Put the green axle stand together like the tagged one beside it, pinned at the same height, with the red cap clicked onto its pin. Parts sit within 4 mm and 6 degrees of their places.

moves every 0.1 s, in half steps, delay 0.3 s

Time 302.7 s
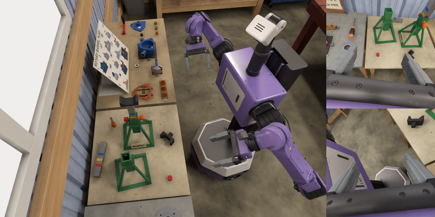C556 R540708449511563423406533513094e555714562 L541693330417556499504507600094e639723307

hold
B499500497
B497500488
B494500474
L501498503 B491500460
L500498504 B488501449
R501500503 B485501439
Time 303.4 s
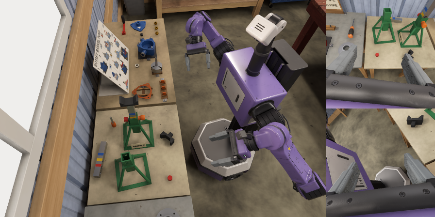C556 R541708451509563423407533516094e560714564 L538693333417556501507507600094e636723307

L499500502 B483501430
B481501424
R502500501 B480501420
R502500501 L499500502 B480502417
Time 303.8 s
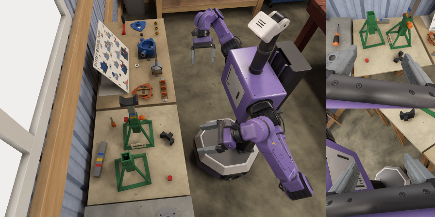C556 R549708464496563422411533531094e586714572 L527693348419556515523507597094e620722306

B480502417
B480502419
B481501425
B483501431
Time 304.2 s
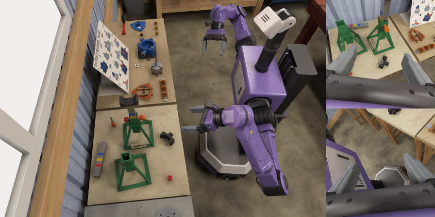C556 R565708481478563425420533551094e625714577 L517693373424556533544507589094e597722310

L501500498 B486501439
B488501448
L499500497 B490501460
R498500499 B493501473
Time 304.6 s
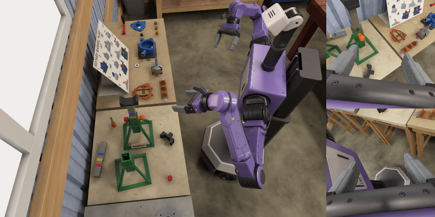C556 R581708491464563431432533565094e659714574 L512693395432556547561508579094e579722318

B497500487
R497500498 L500500496
hold
hold
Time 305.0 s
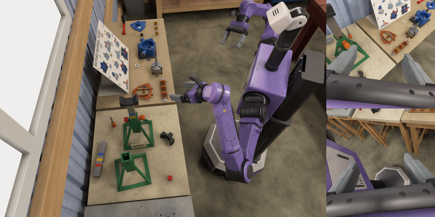C556 R589708494458563434438533571094e673714570 L512693404436556553568508573094e571722322

hold
hold
hold
hold
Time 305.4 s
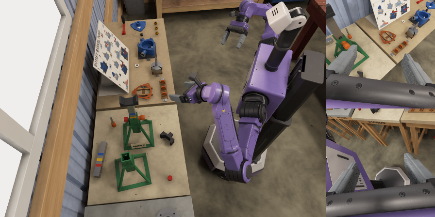C556 R588708494458563434438533571094e673714571 L512693404437556553568507573094e571723322

L496504500499494497460
L488510500499484497460
L468530505498470495460
L444552510498458492500
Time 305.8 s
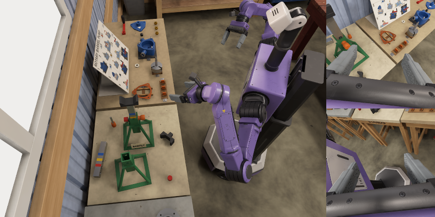C556 R588708494458563434438533571094e673714571 L512693404436556553567507574080e571722322

L420572515497450489500
L408582517498446492500
L400590519498444495500
L399594521499444497500
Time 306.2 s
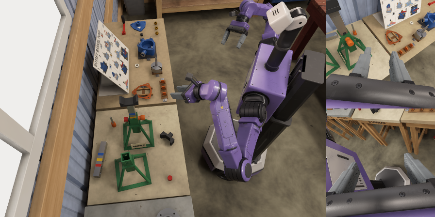C556 R588708494458563434438533571094e673714571 L506698404431559542556506583040e570720322

L396596522499446497500
L396596522500448500500
L395596523499448502500
L395596523500450504500
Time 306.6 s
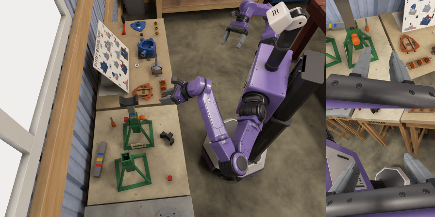C556 R588708494458563434438533571094e673714571 L489713408424563518527505596040e562711327

L395596523500450504500
L395596523501452507500
L395596523501452507500e417474607
L395596523501450510500
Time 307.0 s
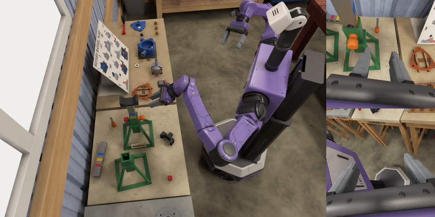C556 R588708494458563434438533571094e673714571 L473728411422562497500505600040e551702337

L397596524500450512500
L399596523501450514500
L399592523500450516500
L400590519499452518500e443544649
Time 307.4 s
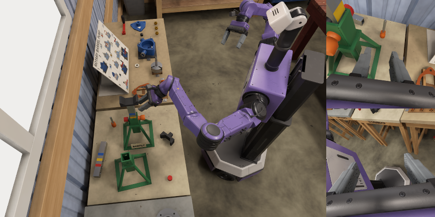C556 R588708494458563434438533571094e673714571 L457742414423559476474505596040e538699354

L399586507498458515500e457556637
L405582492499466513500e471566612
L423566482e481558579
L444546477
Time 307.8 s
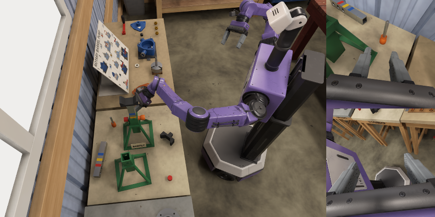C556 R588708494458563434438533571094e673714571 L442756417427553456450502586040e529703376

L467526481
hold
hold
hold
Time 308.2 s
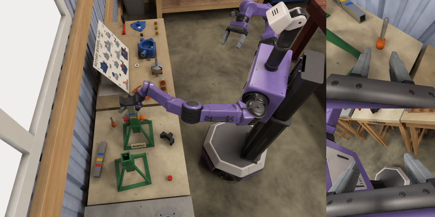C556 R588708494458563434438533571094e673714571 L431765415430550450442501581040e527711386

L498500499
hold
L497500498
L485510489
L471520479499498502500
L456530468
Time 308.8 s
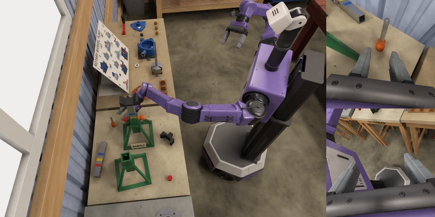C556 R588708494458563434438533571094e673714571 L431766414430550450442500582040e527711386

L447534463
L447534463
L454532467
L465526473
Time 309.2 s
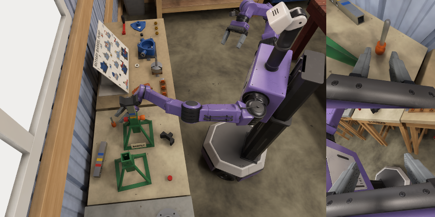C556 R588708494458563434438533571094e673714571 L425769410430550449441500581040e526715389

L474518481
L484510488
hold
hold
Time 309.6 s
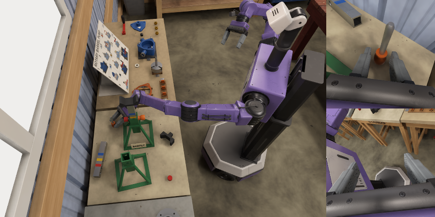C556 R588708494458563434438533571094e673714571 L419774406430550449441500581040e526720393

hold
hold
L500500500500500500480
hold
hold
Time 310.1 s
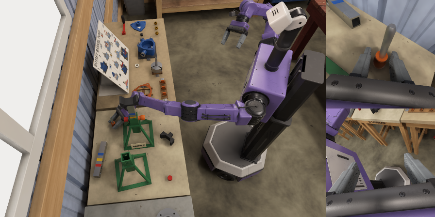C556 R588708494458563434438533571094e673714571 L418774405430550449442500581040e526721394

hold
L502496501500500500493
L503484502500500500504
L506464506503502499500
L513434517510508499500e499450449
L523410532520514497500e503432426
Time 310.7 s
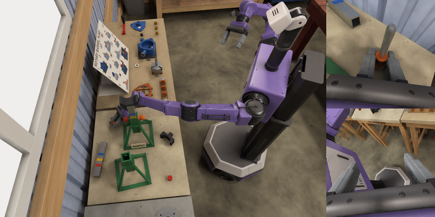C556 R588708494458563434438533571094e673714571 L418774405430550449442500581025e526721394

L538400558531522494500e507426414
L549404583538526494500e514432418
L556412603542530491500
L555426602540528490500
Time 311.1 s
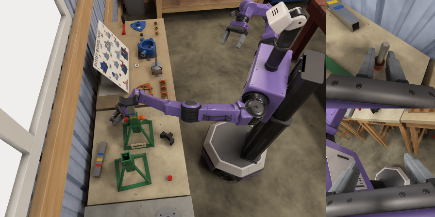C556 R588708494458563434438533571094e673714571 L420765408428553455445496583026e527712385

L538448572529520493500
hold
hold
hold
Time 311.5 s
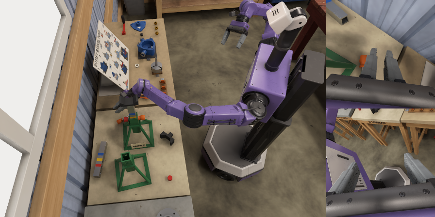C556 R588708494458563434438533571094e673714571 L428752422425563478457480588019e529704376

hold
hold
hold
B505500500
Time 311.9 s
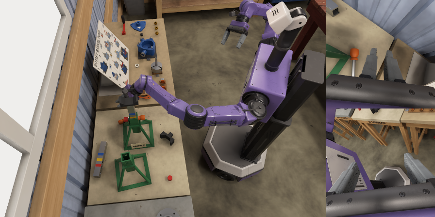C556 R588708494458563434438533571094e673714571 L429750425425564483460476588019e529703375

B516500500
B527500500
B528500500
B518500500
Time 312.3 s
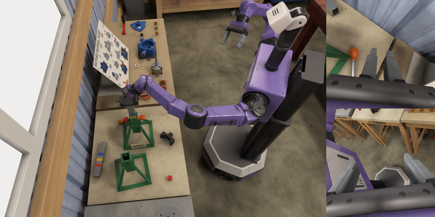C556 R587708494458563434437532571094e671714571 L429749425425564483460476588019e527703376

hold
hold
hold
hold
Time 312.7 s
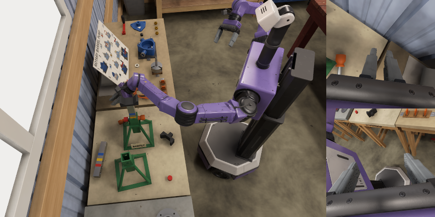C556 R577709499459563434438533571094e663714575 L419751430426565483459477588019e520703379

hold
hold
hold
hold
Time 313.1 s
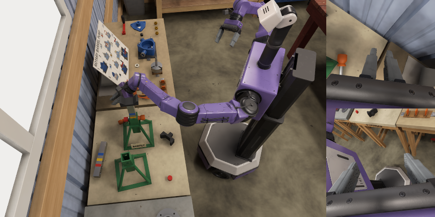C556 R579708498458563434438533571094e664714574 L420750429425565483460476588019e520703379

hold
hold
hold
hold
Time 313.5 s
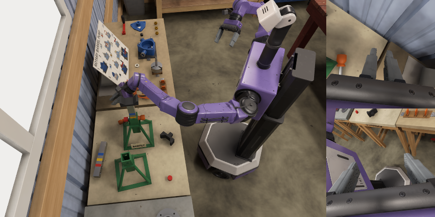C556 R579708498458563434438533571094e664714574 L420750429425564483460476588019e520703379

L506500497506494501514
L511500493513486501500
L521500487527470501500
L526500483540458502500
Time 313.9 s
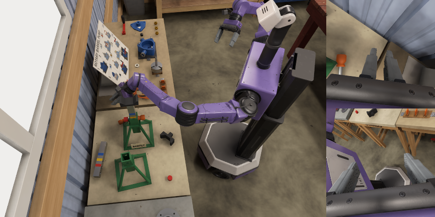C556 R579708498458563434438533571094e664714574 L420750429425564483460476588019e520703379

L529500482551446504500
L528502484555438504500
L525502484557434505500e502500492
L524502486557432505500e501502494
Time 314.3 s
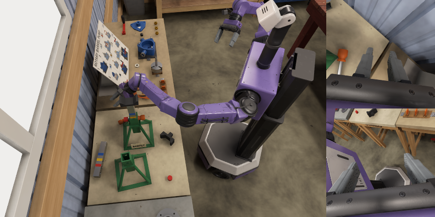C556 R579708498458563434438533571094e664714574 L423750427427566481447464577033e521702377

L521500487556432506500
L521500487555430508500
L519502488552430509500
L518502489552428509500
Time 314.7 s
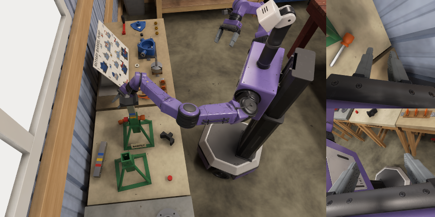C556 R579708498458563434438533571094e664714574 L427750425433571478428444541033e521702375

L517502491551428511500e499498506
L515502490550426510500e498502508
L514502492549426511500
L514500492547426510500
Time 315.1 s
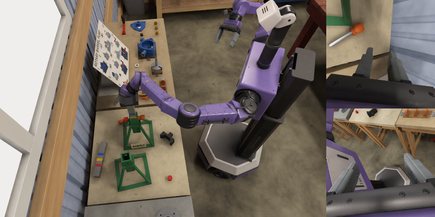C556 R579708498458563434438533571094e664714574 L430750423438574475424435496033e521701376

L513500493546424512500
L513500493545424514500
L511502493542424515500
L511502493542422515500e499496513
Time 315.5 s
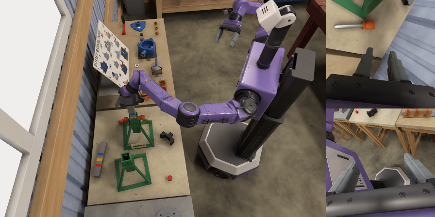C556 R579708498458563434438533571094e664714574 L432750422444578471438438452033e521701377

L510500494541422516500e497500514
L510500494540422515500
L508502493537422516500
L508504493537420516500
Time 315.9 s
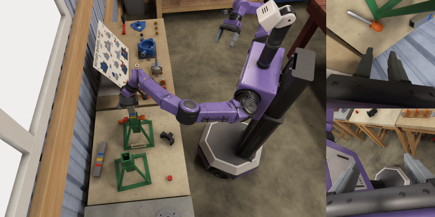C556 R579708498458563434438533571094e664714574 L434751421450580469465448422033e521699379

L508504493536420518500
L507508492533420519500
L501520487529424518500e496506519
L495534481525430517500e492518518
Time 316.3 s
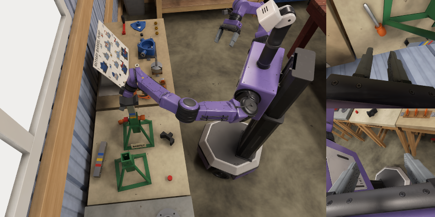C556 R579708498458563434438533571094e664714574 L435751420456583466505464407033e521699382

L488544477518450513500
L484546479511470509500
L487534483
L492520491
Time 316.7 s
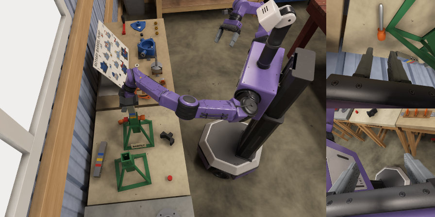C556 R579708498458563434438533571094e664714574 L436754418464585463549484414033e520700385

hold
L500502500500500500500
L500500500
hold
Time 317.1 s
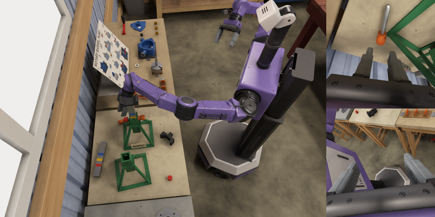C556 R579708498458563434438533571094e664714574 L434759415465586463557488419033e519702385

L498502499
L493518492
L486536485
L479554477
L475562475
L475564475
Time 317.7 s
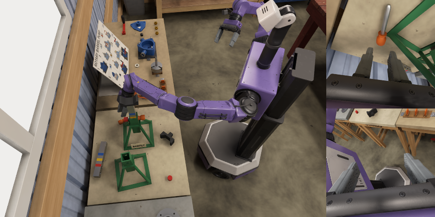C556 R579708498458563434438533571094e664714574 L433761415465586462557488419033e519703386

L477556476500500500500
L483544481
L487532486
hold
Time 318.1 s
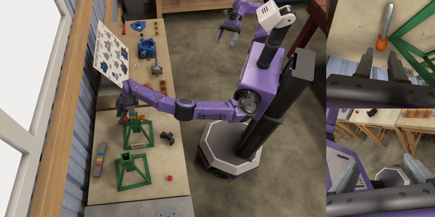C556 R579708498458563434438533571094e664714574 L429770411465586462557488419033e518708387

L496510495
hold
hold
hold
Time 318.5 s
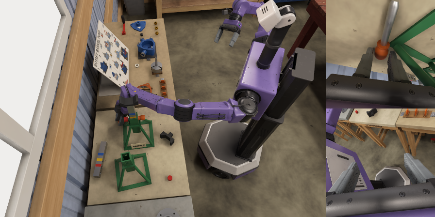C556 R579708498458563434438533571094e664714574 L427775409465586462557488419033e518710388

L500500500500500500467
hold
hold
hold
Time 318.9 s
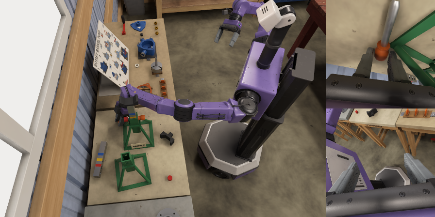C556 R579708498458563434438533571094e664714574 L427775409465586462557488419025e518710388

L500496500
L502484501
L504464505501502498500e504488489
L507434511502512497500e506474478
L514410524504524493500e508464470
L526406551505540491500
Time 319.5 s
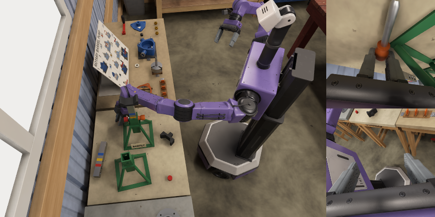C556 R579708498458563434438533571094e664714574 L427773409465586462557488419025e518710388

L541416578506552490500
L552434603506558490500
L559446616506562490500e510472483
L562452622507562492500e505480491
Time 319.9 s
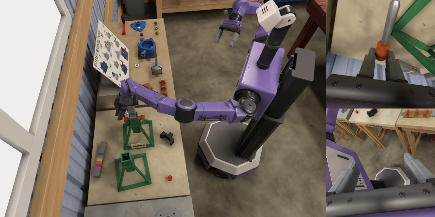C556 R579708498458563434438533571094e664714574 L430760415463588471542488410025e519704383

L563456625506562494500e504486498
L563456625506560497500
L564456626505560498500
L565456624504560500500
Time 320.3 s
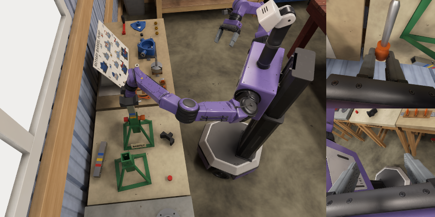C556 R579708498458563434438533571094e664714574 L439753433460590486510489401025e521700381

L566454623505562503500e501488514
L567452621504562505500e500492516
L568450619505562507500e499494518
L566448618505562512500e500492521
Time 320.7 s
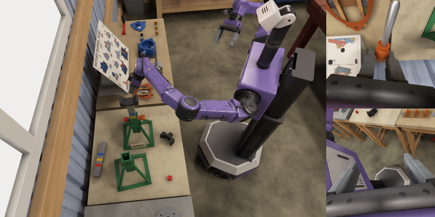C556 R579708498458563434438533571094e664714574 L449746452458591501479492403025e521697383

L567446616504562514500e501490523
L568444615505562516500e501492523
L570442611505562516500e500492528
L571442609505562519500e500492528
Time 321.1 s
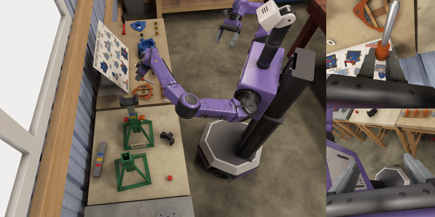C556 R579708498458563434438533571094e664714574 L459738470456588518449492415025e521696386

L571442609504562521500e500494532
L572440608505560524500e501492535
L572438608504560525500e502494538
L572436605504558530500e503494539
